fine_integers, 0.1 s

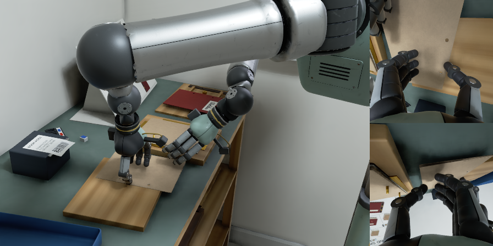R 429 98 55, 60 40 -69, -41 90 16, 14, tips 0 -17 145, 23 15 147, 0 15 147, -23 15 147. L 480 216 42, 6 -22 -97, -27 94 -23, 53, tips 0 36 145, 23 -35 146, 0 -35 146, -23 -35 146. Base. Camera -74 935 654, 44 -77 -46, -86 -51 5
42892,9831,5503,-4304,23335,3968,1383,0,-1685,14455,2303,1546,14675,0,1467,14659,-2303,1468,14659,47951,21608,4156,-4259,30608,-3496,5260,0,3559,14471,2303,-3484,14629,0,-3470,14615,-2303,-3475,14621,0,0,0

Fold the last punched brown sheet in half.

42870,9852,5505,-4306,23335,3967,1415,0,-1704,14465,2303,1508,14712,0,1462,14631,-2303,1462,14631,47869,21282,4853,-4398,30584,-3642,7279,0,5059,14471,2303,-4284,14629,0,-4270,14615,-2303,-4275,14621,-4,5,0
